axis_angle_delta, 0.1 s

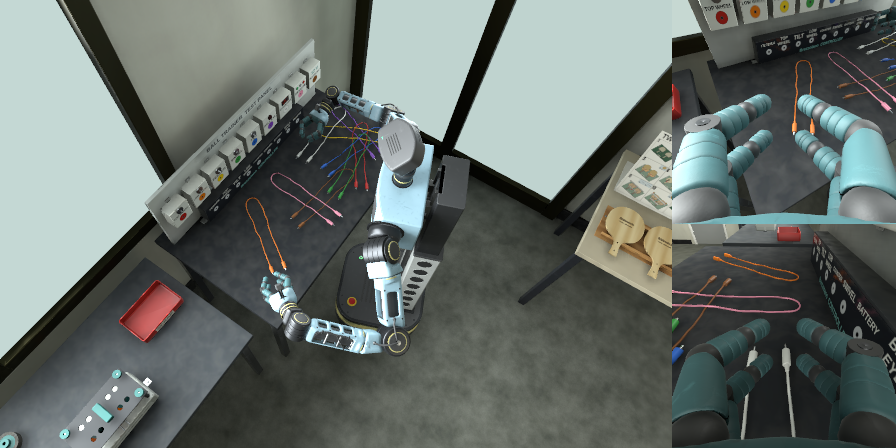R 475 -374 90, 36 89 -29, 93 -37 2, 22, tips 19 -19 131, 19 19 131, -19 19 131, -19 -19 131. L 403 358 255, 58 -69 -42, -76 -64 0, 22, tips 19 19 131, 19 -19 131, -19 -19 131, -19 19 131. Base. Camera 122 842 1731, 7 -45 -89, -98 -21 3

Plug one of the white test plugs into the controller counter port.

right position: 0.2 0.3 -1.7; rotation: -0.22 0.65 0.73 2.1; gripper: 2.2; middle: 0.0 0.0 0.0
left position: 0.0 0.0 0.0; rotation: -0.44 -0.86 -0.26 0.1; gripper: 2.2; index: 0.0 0.0 0.0; middle: 0.0 0.0 0.0; ring: 0.0 0.0 0.0
base: 0.0 0.0 0.0
